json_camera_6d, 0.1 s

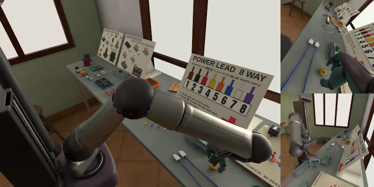R 284 265 677, 12 83 54, -28 -49 82, 28, tips 15 16 125, 15 76 126, 6 44 75, -10 40 66, -22 39 60. Base. Camera 650, -12 -84 -53
{"arm": {"position": [0.284, 0.265, 0.677], "rotation": [-0.951, 0.250, -0.180, -0.285, -0.490, 0.824], "gripper": 0.028, "thumb": [0.015, 0.016, 0.125], "index": [0.015, 0.076, 0.126], "middle": [0.006, 0.044, 0.075], "ring": [-0.010, 0.040, 0.066], "little": [-0.022, 0.039, 0.060]}, "base": [0.000, 0.000, 0.000]}

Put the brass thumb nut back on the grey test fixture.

{"arm": {"position": [0.285, 0.277, 0.685], "rotation": [-0.951, 0.250, -0.181, -0.285, -0.490, 0.824], "gripper": 0.022, "thumb": [0.015, 0.021, 0.125], "index": [0.015, 0.070, 0.126], "middle": [0.006, 0.044, 0.074], "ring": [-0.010, 0.041, 0.066], "little": [-0.021, 0.039, 0.060]}, "base": [0.000, 0.000, 0.000]}
